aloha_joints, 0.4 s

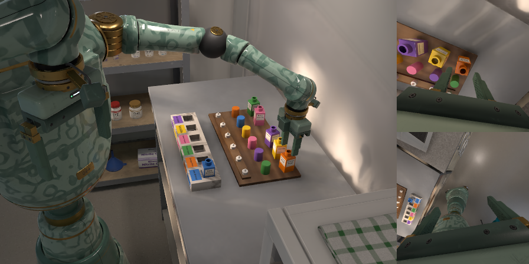R joints 137 39 -103 95 -101 129 -170, 408 -202 500, 0 0 -100, 0 -100 0, 110. L joints 81 49 -99 49 121 -85 79, 536 486 105, 0 -1 -100, 81 -59 1, 50. Torso joints 434. Base. Camera 822 -502 879, -44 68 -59, 84 54 0
[1.419, 0.854, -1.725, 0.860, 2.107, -1.477, 1.371, 0.45, 2.396, 0.687, -1.801, 1.660, -1.765, 2.243, -2.975, 1.00, 0.434, 0.000, 0.000, 0.000]

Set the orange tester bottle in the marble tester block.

[1.362, 0.815, -1.711, 0.785, 2.094, -1.427, 1.315, 0.45, 2.396, 0.687, -1.802, 1.658, -1.765, 2.243, -2.976, 1.00, 0.434, 0.000, 0.000, 0.000]
